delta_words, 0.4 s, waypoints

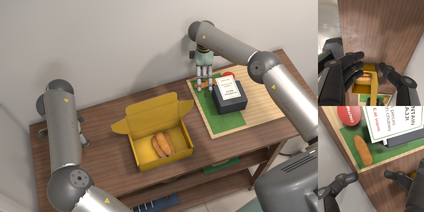R 119 1115 822, 0 99 -12, 3 -12 -99, 50, tips 0 -34 130, 23 101 131, 0 33 132, -23 102 129. L -338 992 475, 8 100 3, -33 0 94, 31, tips 0 25 145, 23 -23 146, 0 -23 146, -23 -23 146. Base. Camera 1226, -5 86 51, 100 6 0

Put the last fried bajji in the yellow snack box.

R right 2 down 29 near 6 tipaway 0 open 15t500493510i500501499m500508510r500500500 L right 0 open 1t500500500i500500500m500500500r500500500 B500500500
